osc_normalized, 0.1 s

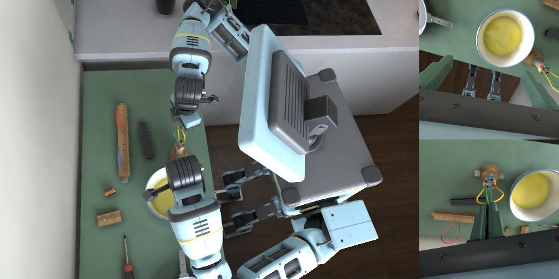R 370 -172 1116, 1 0 -100, -26 97 0, 2. L 428 57 1141, 0 0 -100, 0 -100 0, 110. Base. Camera 503 243 1987, -22 -36 -91, -96 22 14

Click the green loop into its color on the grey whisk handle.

[0.000, 0.002, -0.015, 0.000, 0.000, 0.000, 1.00, 0.000, 0.000, 0.000, 0.000, 0.000, 0.000, -1.00, 0.000, 0.000, 0.000]
